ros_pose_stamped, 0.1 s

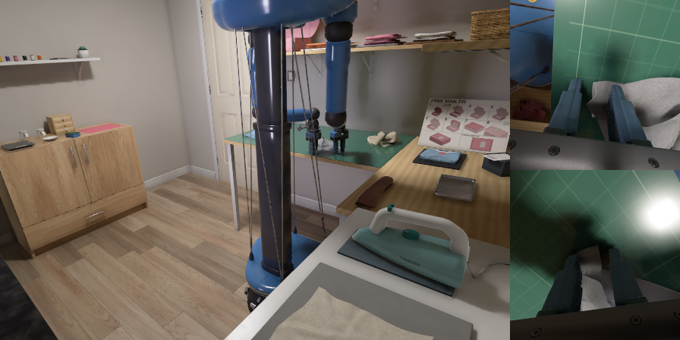R 402 -92 818, 4 -2 -100, -86 50 -5, 33. L 342 47 815, 3 0 -100, 100 0 3, 32. Base. Camera -1204 -838 1380, 70 62 -36, 64 -76 -6
right_pose: {position: {x: 0.4020, y: -0.0918, z: 0.8179}, orientation: {x: -0.498, y: 0.867, z: -0.020, w: 0.013}}
right_gripper: {position: 0.0331}
left_pose: {position: {x: 0.3421, y: 0.0473, z: 0.8149}, orientation: {x: 0.708, y: 0.706, z: 0.013, w: 0.011}}
left_gripper: {position: 0.0317}
base: {forward: 0.0000, left: 0.0000, turn_left: 0.000}

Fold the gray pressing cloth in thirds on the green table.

right_pose: {position: {x: 0.3993, y: -0.0917, z: 0.8118}, orientation: {x: -0.500, y: 0.866, z: -0.017, w: 0.008}}
right_gripper: {position: 0.0321}
left_pose: {position: {x: 0.3425, y: 0.0472, z: 0.8115}, orientation: {x: 0.708, y: 0.706, z: 0.012, w: 0.012}}
left_gripper: {position: 0.0316}
base: {forward: -0.0001, left: -0.0001, turn_left: 0.000}
